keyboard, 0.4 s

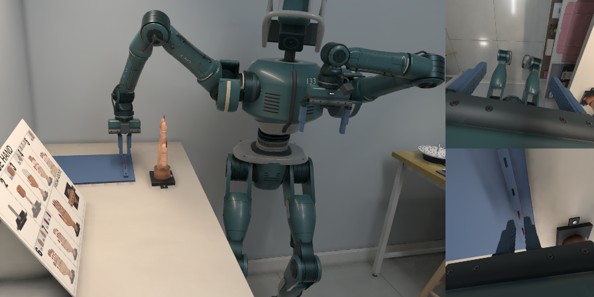R -321 524 1318, 3 99 -11, 96 0 29, 16. L 310 306 1060, 0 100 0, -100 0 -6, 110. Base. Camera 586, 3 34 94, 100 -7 0

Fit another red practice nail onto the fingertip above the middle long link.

R> f22
